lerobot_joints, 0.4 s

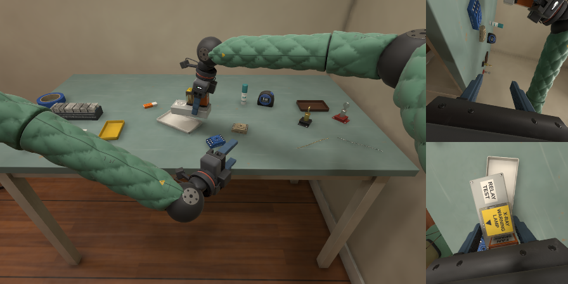R joints 99 30 -103 84 -78 69 -16, 910 -59 102, 8 23 -97, 93 -37 -1, 64. L joints 97 24 -125 130 -28 -69 30, 638 -133 100, 74 -67 -1, 0 0 100, 60. Torso joints 562. Camera 151 -12 533, 78 -11 -62, -13 -99 0
{"right_j1.pos": 98.7, "right_j2.pos": 29.7, "right_j3.pos": -103.0, "right_j4.pos": 84.2, "right_j5.pos": -77.8, "right_j6.pos": 68.5, "right_j7.pos": -16.3, "right_grip.pos": 58, "left_j1.pos": 97.1, "left_j2.pos": 23.6, "left_j3.pos": -124.6, "left_j4.pos": 129.8, "left_j5.pos": -28.4, "left_j6.pos": -69.2, "left_j7.pos": 30.1, "left_grip.pos": 54, "t1.pos": 561.5}

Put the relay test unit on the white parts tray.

{"right_j1.pos": 98.4, "right_j2.pos": 23.7, "right_j3.pos": -104.7, "right_j4.pos": 79.3, "right_j5.pos": -81.2, "right_j6.pos": 66.0, "right_j7.pos": 0.8, "right_grip.pos": 49, "left_j1.pos": 97.1, "left_j2.pos": 23.6, "left_j3.pos": -124.6, "left_j4.pos": 129.8, "left_j5.pos": -28.4, "left_j6.pos": -69.2, "left_j7.pos": 30.1, "left_grip.pos": 54, "t1.pos": 561.7}
